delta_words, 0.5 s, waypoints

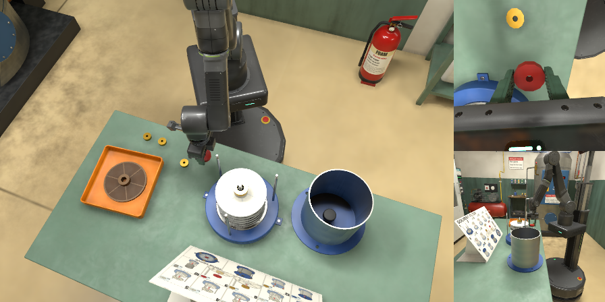R -143 1089 541, 0 100 0, 27 0 96, 44. Base. Camera 1170, -5 89 45, 100 6 0

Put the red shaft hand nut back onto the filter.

R right 3 up 140 near 3 ccw 34 close 14 B500500500
